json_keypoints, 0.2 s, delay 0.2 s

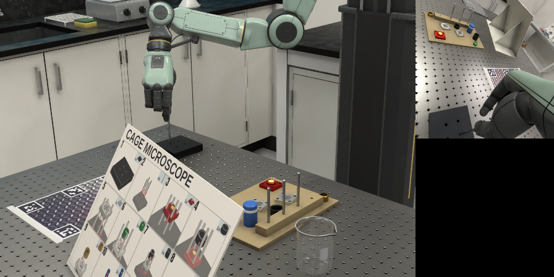R 513 -260 122, -8 -9 -99, 73 67 -12, 2, tips 20 41 148, 21 72 150, 8 52 89, -13 49 79. Camera 1519 1018 660, -63 -69 -36, -73 68 -3
{"arm": {"points": [522.2, -250.0, 241.1, 504.7, -267.8, 123.3, 520.8, -252.9, 120.7], "thumb": [19.9, 40.7, 148.0], "index": [21.3, 72.0, 150.2], "middle": [8.3, 52.0, 89.1], "ring": [-13.3, 48.6, 79.4]}}

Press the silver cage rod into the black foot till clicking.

{"arm": {"points": [520.7, -250.8, 239.5, 502.2, -268.5, 121.5, 521.4, -250.6, 118.8], "thumb": [19.6, 37.4, 148.8], "index": [21.3, 72.4, 150.1], "middle": [8.3, 52.0, 89.3], "ring": [-12.9, 48.2, 79.6]}}
